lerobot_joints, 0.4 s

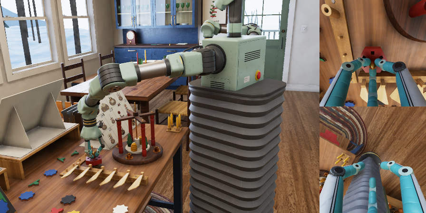R joints 114 69 -99 120 -117 120 -15, 389 -350 356, 0 0 -100, -90 -43 0, 44, tips 0 -30 146, 26 15 147, -26 15 147. L joints 85 64 -121 80 -103 63 -129, 455 502 60, 0 0 -100, -60 -80 0, 11, tips 0 14 146, 12 -7 146, -11 -6 147. Torso joints 486. Base. Camera -618 1187 672, 65 -70 -30, -74 -67 -3
{"right_j1.pos": 113.9, "right_j2.pos": 68.7, "right_j3.pos": -99.1, "right_j4.pos": 119.5, "right_j5.pos": -116.9, "right_j6.pos": 119.9, "right_j7.pos": -15.2, "right_grip.pos": 31, "right_thumb_x.pos": 0.0, "right_thumb_y.pos": -29.7, "right_thumb_z.pos": 146.4, "right_index_x.pos": 26.0, "right_index_y.pos": 14.8, "right_index_z.pos": 146.9, "right_middle_x.pos": -26.1, "right_middle_y.pos": 14.8, "right_middle_z.pos": 146.9, "left_j1.pos": 84.7, "left_j2.pos": 63.6, "left_j3.pos": -121.1, "left_j4.pos": 79.6, "left_j5.pos": -102.6, "left_j6.pos": 63.2, "left_j7.pos": -128.7, "left_grip.pos": 8, "left_thumb_x.pos": 0.0, "left_thumb_y.pos": 13.8, "left_thumb_z.pos": 145.9, "left_index_x.pos": 12.2, "left_index_y.pos": -6.9, "left_index_z.pos": 146.1, "left_middle_x.pos": -10.6, "left_middle_y.pos": -6.1, "left_middle_z.pos": 146.5, "t1.pos": 486.0, "forward.pos": 0.0, "left.pos": 0.0, "turn_left.pos": 0.0}

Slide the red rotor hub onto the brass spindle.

{"right_j1.pos": 113.9, "right_j2.pos": 68.7, "right_j3.pos": -99.1, "right_j4.pos": 119.5, "right_j5.pos": -116.9, "right_j6.pos": 119.9, "right_j7.pos": -15.3, "right_grip.pos": 31, "right_thumb_x.pos": 0.0, "right_thumb_y.pos": -30.3, "right_thumb_z.pos": 146.3, "right_index_x.pos": 26.0, "right_index_y.pos": 14.5, "right_index_z.pos": 146.1, "right_middle_x.pos": -26.2, "right_middle_y.pos": 14.8, "right_middle_z.pos": 146.8, "left_j1.pos": 87.0, "left_j2.pos": 64.6, "left_j3.pos": -121.4, "left_j4.pos": 81.3, "left_j5.pos": -103.6, "left_j6.pos": 65.3, "left_j7.pos": -128.8, "left_grip.pos": 0, "left_thumb_x.pos": 0.0, "left_thumb_y.pos": 4.3, "left_thumb_z.pos": 141.0, "left_index_x.pos": 0.9, "left_index_y.pos": -0.5, "left_index_z.pos": 139.2, "left_middle_x.pos": 3.2, "left_middle_y.pos": 2.0, "left_middle_z.pos": 138.4, "t1.pos": 486.1, "forward.pos": 0.0, "left.pos": -0.2, "turn_left.pos": 0.0}
